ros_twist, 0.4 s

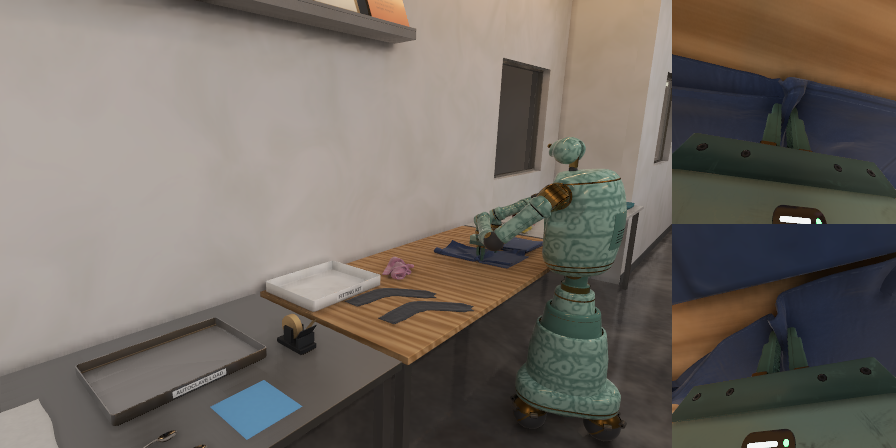R 458 -75 18, 1 1 -100, -100 -7 -1, 12. L 444 115 18, 0 0 -100, 100 5 0, 9. Base. Camera -588 2199 706, 70 -68 -22, -70 -72 -1

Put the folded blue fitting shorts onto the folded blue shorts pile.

right_twist: {linear: {x: -0.009, y: -0.001, z: 0.080}, angular: {x: -0.01, y: 0.02, z: -0.07}}
right_gripper: {position: 0.006}
left_twist: {linear: {x: 0.007, y: -0.001, z: 0.080}, angular: {x: -0.01, y: -0.01, z: -0.06}}
left_gripper: {position: 0.004}
cmd_vel: {linear: {x: 0.000, y: 0.000}, angular: {z: 0.000}}
